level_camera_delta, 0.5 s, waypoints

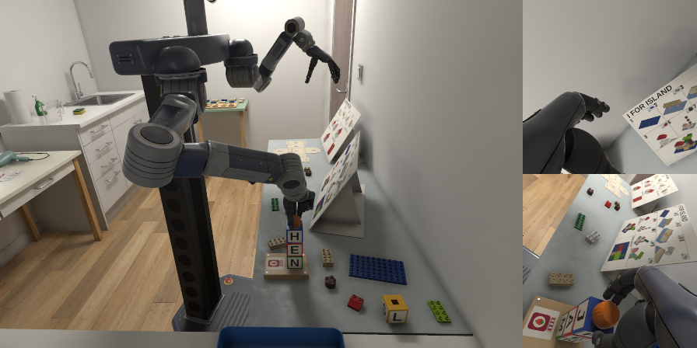R 67 506 754, 0 100 0, 31 0 95, 44, tips 16 18 124, 24 77 126, 6 77 125, -10 42 59, -22 41 54. L 236 206 1315, 0 100 0, -95 0 30, 96, tips 15 12 123, 21 -106 124, 4 -106 125, -13 -107 122, -28 -104 102. Base. Camera 688, -2 42 91, 100 6 0

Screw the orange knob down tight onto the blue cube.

R500499501500377501501t500499500i500499500m500501500r500499505l501499505 L501500500 B500501500
